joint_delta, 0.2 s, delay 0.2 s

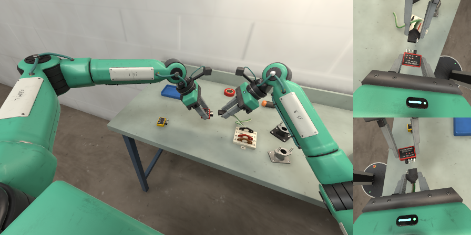R joints 61 10 -43 80 -101 98 -49, 637 37 132, -15 57 -81, 97 25 0, 32. L joints 93 47 -96 104 -76 51 -23, 612 114 128, 16 -57 -81, -96 -26 0, 49. Torso joints 613. Camera 132 34 548, 66 28 -69, 39 -92 0

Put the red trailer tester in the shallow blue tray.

R490496499507492480507491 L501501500501500501501490
